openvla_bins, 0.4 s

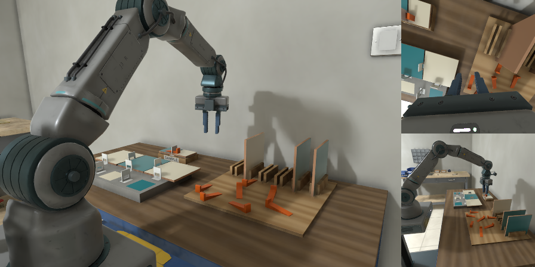R 39 -14 976, -1 96 27, 97 8 -25, 30. Base. Camera 1202, -2 -98 -21

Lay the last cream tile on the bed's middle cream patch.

198 118 122 121 177 136 69 128 128 128
